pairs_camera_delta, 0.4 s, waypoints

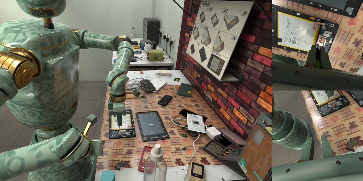R -155 207 621, 5 32 95, 100 6 -7, 20. L -74 142 765, 0 87 49, 16 48 -86, 10. Base. Camera 553, 1 -88 -48

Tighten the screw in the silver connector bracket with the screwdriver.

R: position x=+0 y=+0 z=+0 | L: position x=-1 y=+6 z=+3 rotation rx=-0.2 ry=+31.5 rz=+17.6 grip=-10 | base forward=+0 left=+0 turn_left=+0.0
